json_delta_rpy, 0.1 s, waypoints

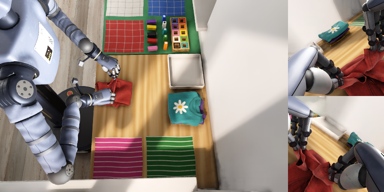R 330 -77 868, 25 27 -93, 93 21 32, 0, tips 15 40 125, 22 51 126, 3 51 125, -13 47 122, -28 49 110. L 349 35 857, 22 -31 -93, -88 34 -32, 0, tips 15 -38 125, 21 -51 126, 6 -46 125, -13 -47 121, -28 -49 109. Base. Camera 487 -534 1985, 2 37 -93, 100 -3 1

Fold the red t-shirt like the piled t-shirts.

{"right": {"position": {"x": -40.4, "y": 0.5, "z": -36.0}, "rotation": {"roll": 0.9, "pitch": -3.2, "yaw": -1.0}, "thumb": {"thumb_x": 4.7, "thumb_y": 34.4, "thumb_z": -17.8}, "index": {"index_x": -2.8, "index_y": -20.7, "index_z": -9.8}, "middle": {"middle_x": 1.2, "middle_y": -8.2, "middle_z": -4.3}, "ring": {"ring_x": 0.0, "ring_y": 1.7, "ring_z": 0.0}, "little": {"little_x": 0.1, "little_y": 0.0, "little_z": 0.0}}, "left": {"position": {"x": -36.5, "y": 1.3, "z": -29.9}, "rotation": {"roll": -1.0, "pitch": -3.3, "yaw": -1.0}, "grip": 0.01, "thumb": {"thumb_x": 4.1, "thumb_y": -35.2, "thumb_z": -17.7}, "index": {"index_x": -2.6, "index_y": 20.5, "index_z": -8.8}, "middle": {"middle_x": -0.9, "middle_y": 7.9, "middle_z": -4.7}, "ring": {"ring_x": 0.0, "ring_y": -0.8, "ring_z": 0.4}, "little": {"little_x": 0.2, "little_y": -0.8, "little_z": 0.0}}, "base": {"forward": -0.9, "left": 0.0, "turn_left": 0.0}}
